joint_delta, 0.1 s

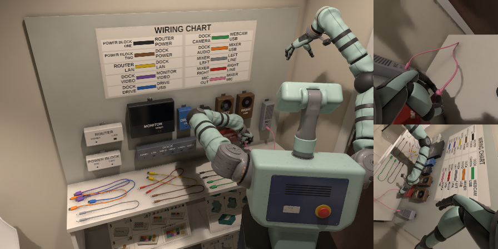R joints 142 43 -69 48 145 -117 -1, 535 -82 606, 44 -29 -85, 27 94 -19, 81, tips 13 -10 103, 18 89 104, 3 90 105. L joints 97 50 -98 84 107 -33 -9, 613 92 83, 18 8 -98, -41 91 0, 2, tips 15 -28 91, 16 -49 92, 6 -38 53. Torso joints 200. Base. Camera -704 323 921, 87 7 -48, 8 -100 1

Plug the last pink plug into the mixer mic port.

Rt500500500i500500500 L497498505491509495490498t502482489i504518487m500500500 B500500500
